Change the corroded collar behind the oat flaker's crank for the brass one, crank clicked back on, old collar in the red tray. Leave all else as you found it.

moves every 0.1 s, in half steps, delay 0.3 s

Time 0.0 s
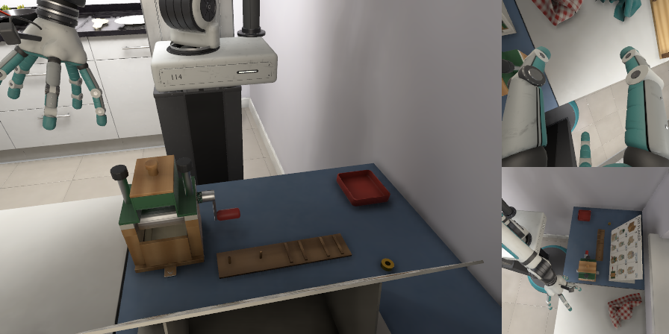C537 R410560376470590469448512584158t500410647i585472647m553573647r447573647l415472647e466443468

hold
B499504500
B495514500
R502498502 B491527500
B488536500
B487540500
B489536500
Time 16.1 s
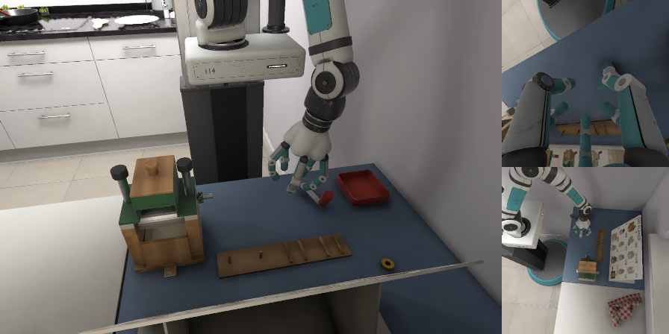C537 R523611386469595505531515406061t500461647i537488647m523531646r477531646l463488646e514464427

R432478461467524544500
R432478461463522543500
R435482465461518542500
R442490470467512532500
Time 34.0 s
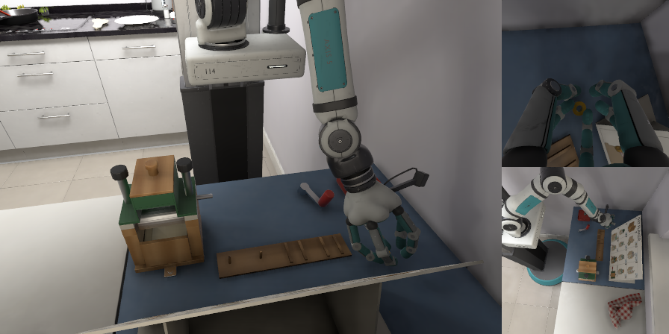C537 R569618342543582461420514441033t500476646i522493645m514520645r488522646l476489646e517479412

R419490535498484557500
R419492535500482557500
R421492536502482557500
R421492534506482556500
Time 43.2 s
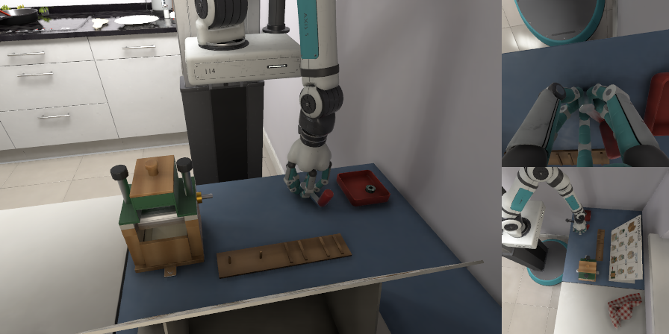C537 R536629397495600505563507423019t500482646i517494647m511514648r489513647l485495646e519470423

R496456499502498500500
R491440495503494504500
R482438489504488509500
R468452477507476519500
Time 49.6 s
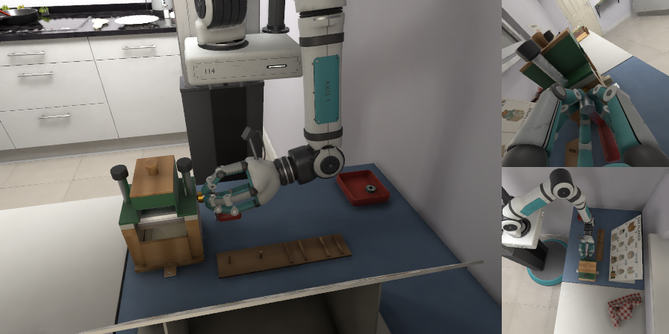C537 R481607366405524482523597508017t500485645i516497646m509515647r490513647l487495645e524495405

R492498499t500508496i488503494m492489493r508489493l511504494
Rt500499500i500500501m499500500r500499500l500499500
Ri501500500m500501500r499500500
R496500503t500499499r500500499l500500499
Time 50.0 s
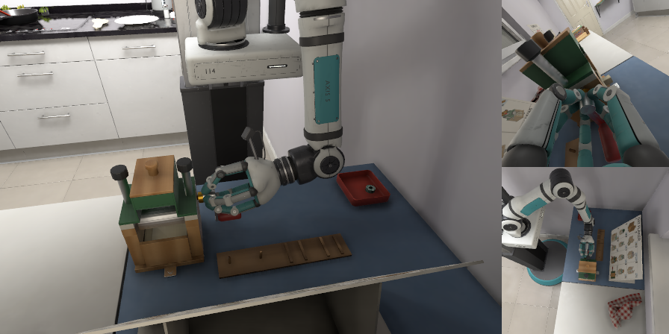C537 R481607366405525482523597508018t500484645i517497646m510515647r490513647l486495646e524495405

R498500502i500500499m500500499r501500499l500500499
R500500502t500498499i502499499m501501499r500502499l498499499
R503498504t500492501i507497499m505506499r497507499l492497500
R507498505t500486501i511495499m507509498r494512498l487496500
R521496506500500498500t500485502i512495500m510513498r491515498l485496501
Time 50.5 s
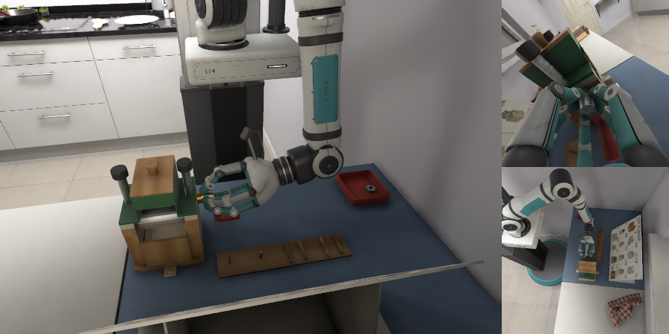C537 R480607366405525482524597508022t500482645i519496647m511517648r488514648l484494646e524494405

R534496508499500496500t500487501i511495501m508510499r490517498l487496501
R542494509499498494500t500489501i511496501m507509501r492513500l488496501
R546490510501496494500t500498500i503498500m501501501r499501501l497499500
R549482512501490492500t500497500i504498500m501501501r500499502l496499500
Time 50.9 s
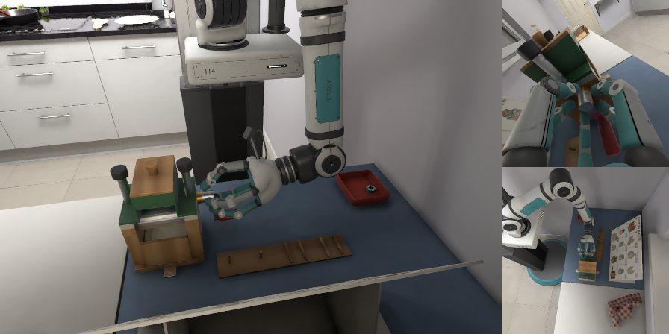C537 R484607367405526482525597508048t500468646i529491646m519526646r481526645l472491646e526494407

R551476513498484488500t500496500i505498500m502503500r499500501l495499500
R553468515497478484500t500491500i508497500m505507500r496505500l492497500
R555464515499474482500t500491500i509497500m506508500r495507500l491497500
R553464515499474482500t500495500
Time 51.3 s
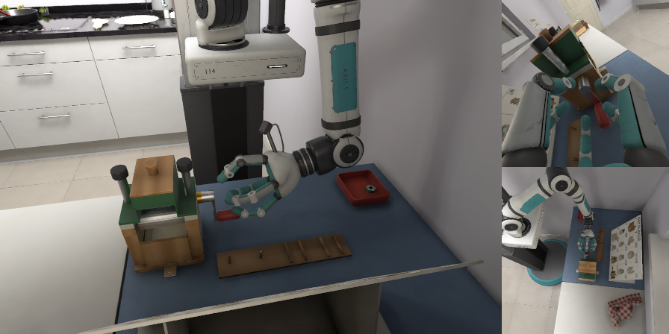C537 R495604369408531476529595510061t500461647i535488646m522530647r477532646l465488646e531488414

R549466514499478482500t500498500m502503500r498503500
R538474509500482486500
R523482506498488490500
R511490504
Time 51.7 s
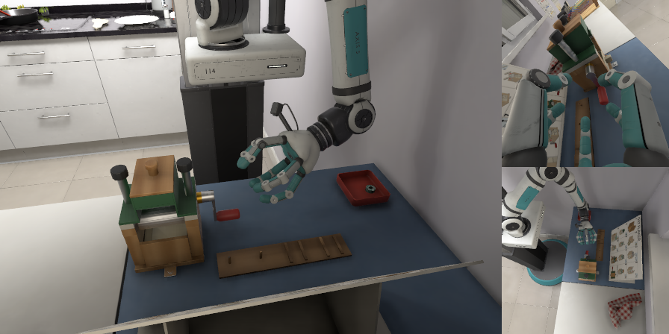C537 R507597371418541460539591515079t500452647i544485646m528538647r472538647l456485646e531476426

hold
hold
hold
hold
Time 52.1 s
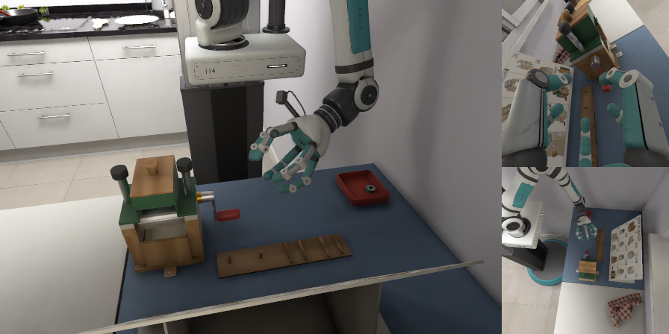C537 R512594372424546454543589517079t500452647i545485646m528538647r472539647l455485646e531472429

hold
hold
hold
hold
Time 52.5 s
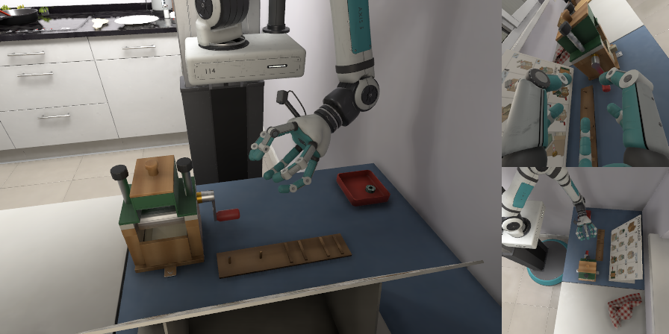C537 R512594372424546454543589517079t500452647i545485646m528538647r472539647l455485646e531472429

hold
hold
hold
hold
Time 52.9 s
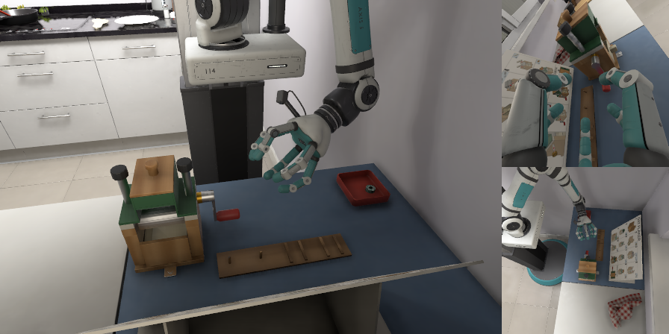C537 R512594372424546454543589517079t500452647i545485646m528538647r472539647l455485646e531472429

done
